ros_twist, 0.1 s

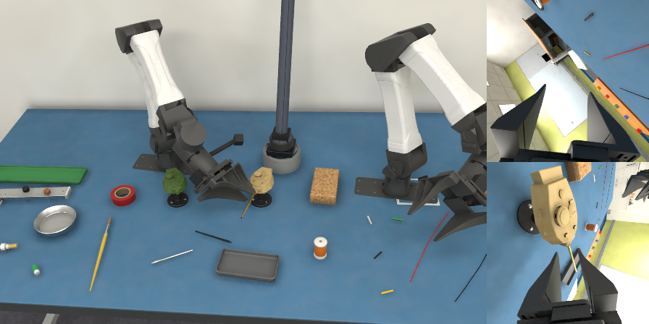R 211 -42 64, 34 74 -58, 8 59 80, 34. L 293 352 115, 81 -48 -32, 17 73 -66, 75. Camera 1135 231 897, -76 -23 -61, -24 97 -6

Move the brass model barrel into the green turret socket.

right_twist: {linear: {x: 0.010, y: 0.026, z: -0.019}, angular: {x: 0.00, y: 0.00, z: 0.00}}
right_gripper: {position: 0.035}
left_twist: {linear: {x: 0.000, y: 0.000, z: 0.000}, angular: {x: 0.00, y: 0.00, z: 0.00}}
left_gripper: {position: 0.075}
